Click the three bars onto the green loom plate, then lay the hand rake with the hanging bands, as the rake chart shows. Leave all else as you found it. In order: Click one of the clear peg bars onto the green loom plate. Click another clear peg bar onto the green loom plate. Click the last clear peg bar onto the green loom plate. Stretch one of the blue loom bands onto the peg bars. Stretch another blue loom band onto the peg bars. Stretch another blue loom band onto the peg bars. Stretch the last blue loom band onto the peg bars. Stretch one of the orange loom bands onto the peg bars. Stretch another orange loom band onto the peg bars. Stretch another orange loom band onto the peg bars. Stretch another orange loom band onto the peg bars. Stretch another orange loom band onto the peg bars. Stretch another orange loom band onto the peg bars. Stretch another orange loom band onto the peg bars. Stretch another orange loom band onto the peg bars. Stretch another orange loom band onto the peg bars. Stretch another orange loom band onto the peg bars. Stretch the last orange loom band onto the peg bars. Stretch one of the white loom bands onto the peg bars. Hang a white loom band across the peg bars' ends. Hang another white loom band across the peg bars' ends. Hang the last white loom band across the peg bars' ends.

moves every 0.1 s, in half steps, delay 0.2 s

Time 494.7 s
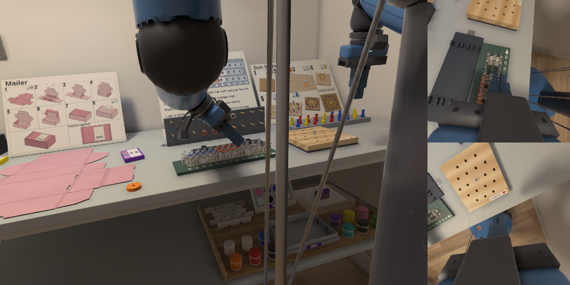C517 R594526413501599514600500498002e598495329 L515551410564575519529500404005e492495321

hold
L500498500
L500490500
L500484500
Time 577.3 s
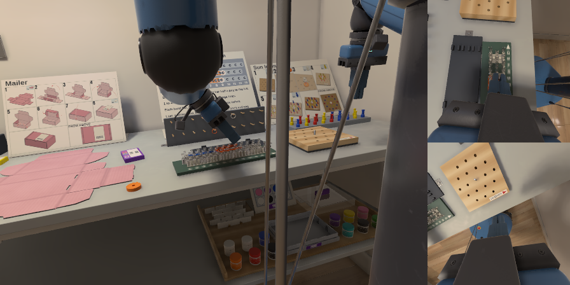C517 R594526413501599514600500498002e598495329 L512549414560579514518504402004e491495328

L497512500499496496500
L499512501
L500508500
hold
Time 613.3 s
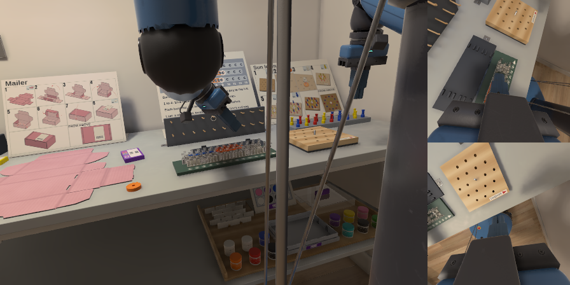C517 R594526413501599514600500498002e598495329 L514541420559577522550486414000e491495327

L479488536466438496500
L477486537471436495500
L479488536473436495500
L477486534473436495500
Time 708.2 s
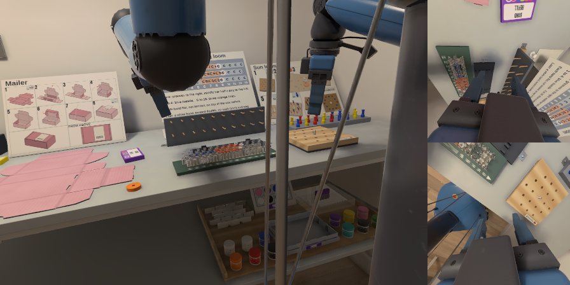C517 R562530402495598517542487590060e599495323 L462526426516591539475466591060e487495335

done
